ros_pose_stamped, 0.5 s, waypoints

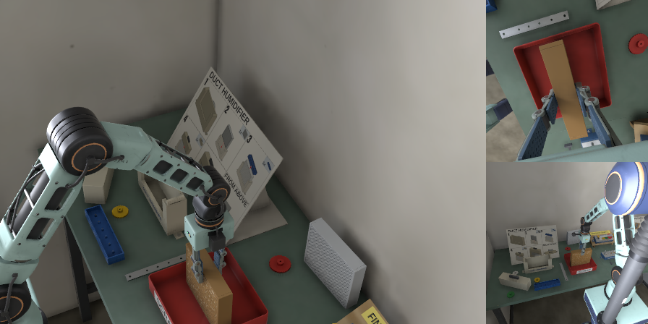R 484 22 144, 0 0 -100, 100 1 0, 35. Base. Camera 20 -939 1507, 35 63 -69, 89 -45 5
pose: {position: {x: 0.4839, y: 0.0218, z: 0.1444}, orientation: {x: 0.703, y: 0.711, z: 0.002, w: 0.001}}
gripper: {position: 0.0351}
base: {forward: 0.0000, left: 0.0000, turn_left: 0.000}

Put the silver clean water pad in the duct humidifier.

pose: {position: {x: 0.4839, y: 0.0218, z: 0.1434}, orientation: {x: 0.703, y: 0.711, z: 0.003, w: 0.002}}
gripper: {position: 0.0603}
